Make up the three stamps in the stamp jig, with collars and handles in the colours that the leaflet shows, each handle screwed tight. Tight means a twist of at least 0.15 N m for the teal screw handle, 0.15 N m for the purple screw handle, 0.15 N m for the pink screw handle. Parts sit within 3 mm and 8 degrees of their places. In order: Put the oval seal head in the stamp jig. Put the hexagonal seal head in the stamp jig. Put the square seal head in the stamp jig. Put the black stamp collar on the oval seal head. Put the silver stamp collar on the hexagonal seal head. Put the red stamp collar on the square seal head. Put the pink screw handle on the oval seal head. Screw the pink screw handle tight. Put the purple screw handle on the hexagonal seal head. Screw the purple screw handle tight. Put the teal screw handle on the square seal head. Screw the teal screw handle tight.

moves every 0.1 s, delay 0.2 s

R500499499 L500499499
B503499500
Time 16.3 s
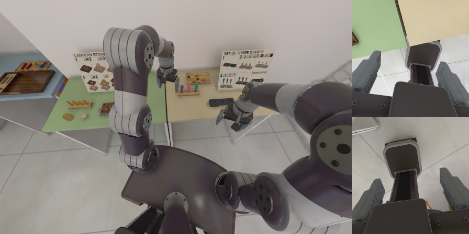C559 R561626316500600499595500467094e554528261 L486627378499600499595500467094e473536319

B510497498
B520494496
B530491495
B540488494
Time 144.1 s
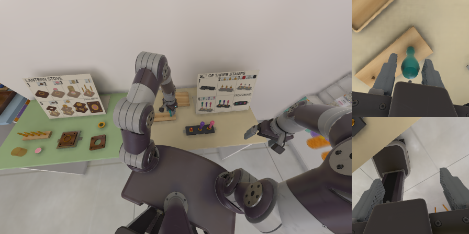C559 R591627298500600500595500467094e556529254 L488678369500600500572500430043e479559336

hold
hold
L500498499
L500492499500500499493
L500483498500498499504
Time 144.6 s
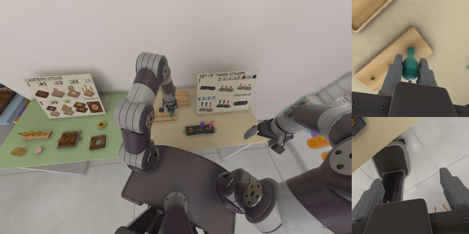C559 R591627298500600500595500467094e556529255 L487678369500600500572500430027e479560337

L504473495500489500500
L510467491500478500500
L515473486499466500500
L519484482499456500500
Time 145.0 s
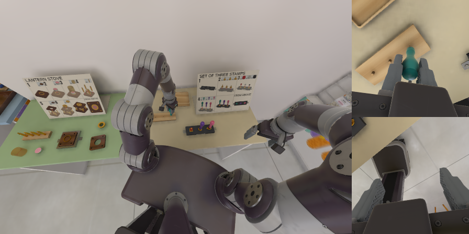C559 R591627298500600500595500467094e556529254 L489669368500600501580500440027e479552330

L521492481499452499500
L521497481499452499500
L521499481499452499500
L521499481500452499500
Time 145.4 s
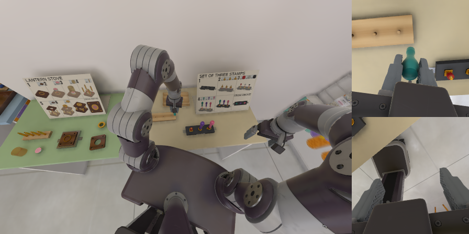C559 R591627298500600500595500467094e556529255 L496663362500600501600500492027e482548325

L521499481500451499500
L521500481499451499500
L521500481499452498500
L521500481500452499500
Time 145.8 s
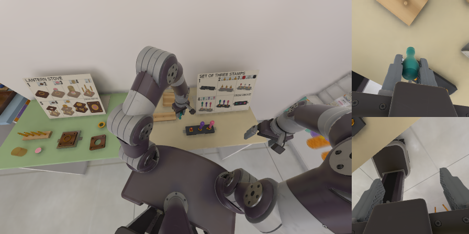C559 R591627298500600500595500467094e556529255 L506663353499600500573500569027e488547320

L521499481500452499500
L521500481499452499500
L521502481499453499500
L519504483500456499500
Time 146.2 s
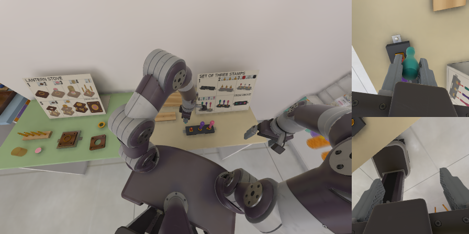C559 R591627298500600500595500467094e556529255 L515663346500600501517499599027e492547316

L512507489500470499500
L505508495499486499500
L501505498
hold
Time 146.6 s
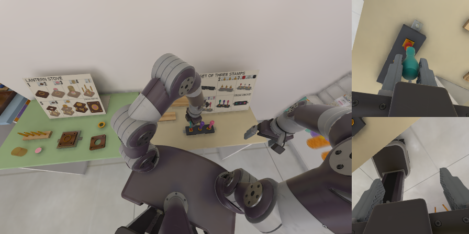C559 R591627299500600500595500467094e555529255 L523666339500600500455500589027e497549314

hold
hold
L500500499
L500503500
L501504500
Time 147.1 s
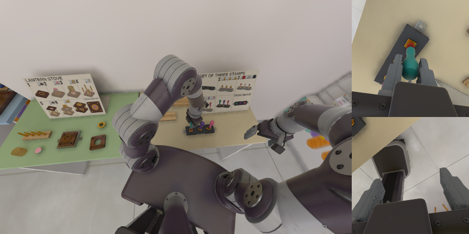C559 R591627298500600500595500467094e556529255 L523667339500600500454500589027e498549314

L501504500
L500504500
L500503500
L500502500
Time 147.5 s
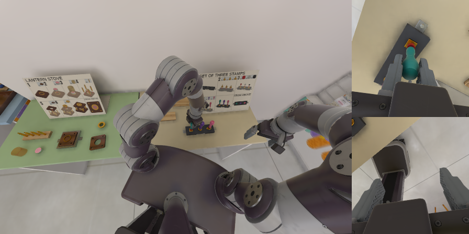C559 R591627298500600500595500467094e556529255 L524669339500600500454500589027e499551315

L499501499501500500500
L499501499
L499502499
L499499500
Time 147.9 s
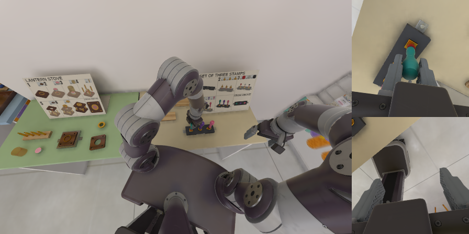C559 R591627298500600500595500467094e556529255 L524670339500600500454500589027e499551315

hold
hold
hold
hold
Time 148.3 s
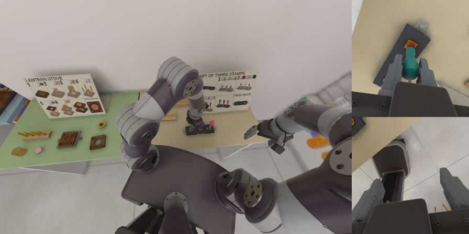C559 R591627298500600500595500467094e556529255 L524670339500600500454500589027e499551315

hold
L499500500500512500500
L499500500500526500500
L499500500500541500500
L499500500501552500500
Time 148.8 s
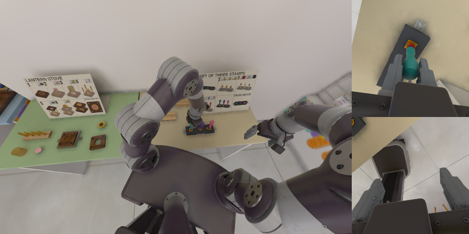C559 R591627299500600500595500467094e556529255 L524670339500600500472500596027e499551316

L499500500501556500500
L499500500501558500500
L499500500501558500500
L499500500501557500500
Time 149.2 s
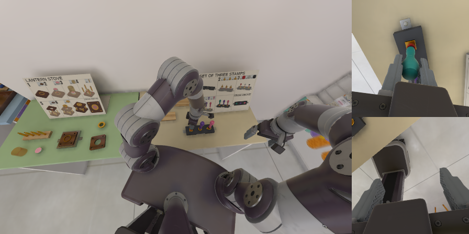C559 R591627299500600500595500467094e556529255 L524670339500600500552500585027e499551316

L499500500501557500500
L500500500501558500500
L500500500500558500500
L500500500500558500500
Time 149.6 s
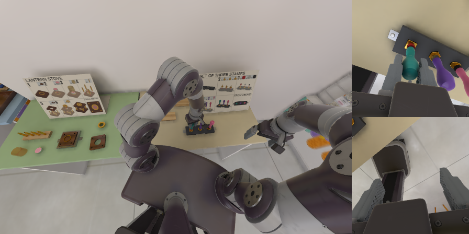C559 R591627298500600500595500467094e556529255 L523670339500600500597500525027e499551316

L500500500501558500500
L500500500501557500500
L499500499500557500500
L499500499500558500500
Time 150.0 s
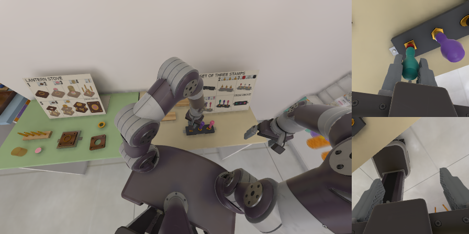C559 R591627298500600500595500467094e556529255 L524670339500600500573500432027e499552316

L499500499500558500500
L499500499500558500500
L499500499501558501500
L499500499501558501500
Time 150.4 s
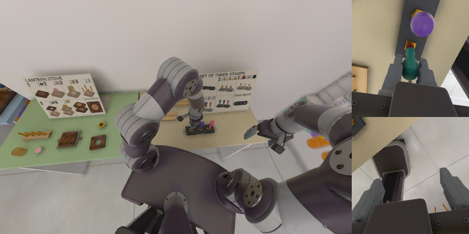C559 R591627298500600500595500467094e556529255 L524670339500600500504500400027e499551316

L499500500500557500500
L499500500500557500500
L499500499501558500500
L499500499501558500500
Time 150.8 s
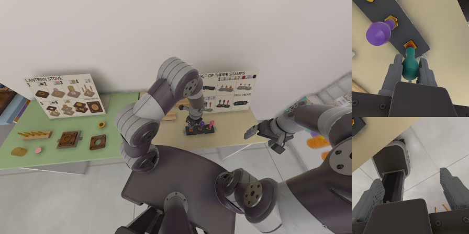C559 R591627298500600500595500467094e556529255 L523670339500600499426500433027e499552316

L499500499501558500500
L499500500501556500500
L499500500500545500500
L499500500500530500515
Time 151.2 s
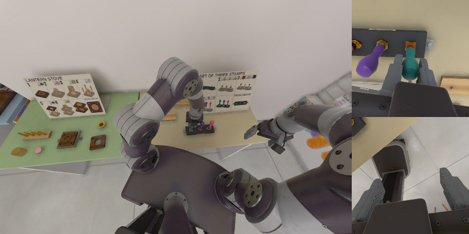C559 R591627298500600500595500467094e556529255 L523670339500600500401500516027e499552316

L499500499500506500510
L499500499500481500500
L500500500500462500500
L500499500500450500500
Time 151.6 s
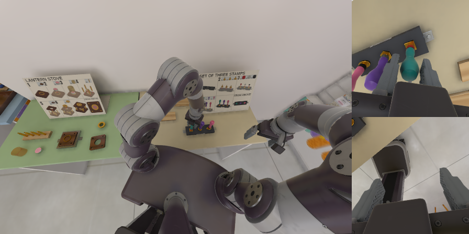C559 R591627298500600500595500467094e556529255 L523670339500600500409500542037e499552316

L499499499500445500500
L499499499500444500500
L499499500500445499500
L499499500500445499500
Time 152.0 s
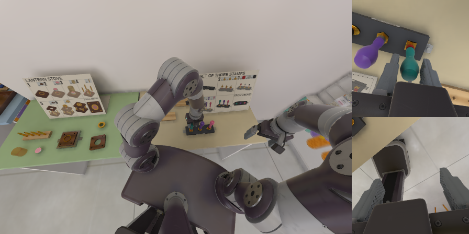C559 R591627298500600500595500467094e556529255 L523670339500600500405500468037e499552316

L499500499499445500500
L500500499499445500500
L500499500500444500500
L499499500500444500500
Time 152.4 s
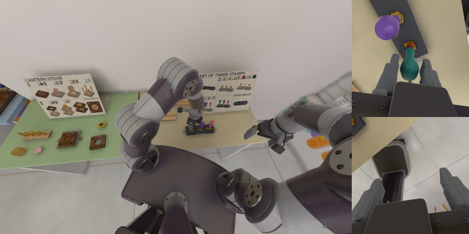C559 R591627298500600500595500467094e556529255 L524670339500600500471500404037e499552316

L499499499499445500500
L499500499499445499500
L499500500500445499500
L499499499500445500500
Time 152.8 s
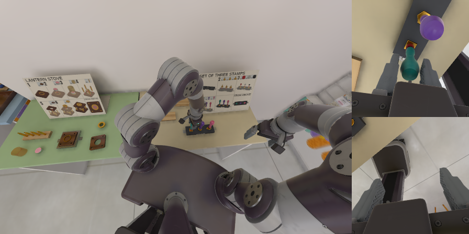C559 R591627298500600500595500467094e556529255 L524670339500600500553500415037e499552316

L500499499499445500500
L500499499499446499500
L499499500500456500500
L499499500500471500484
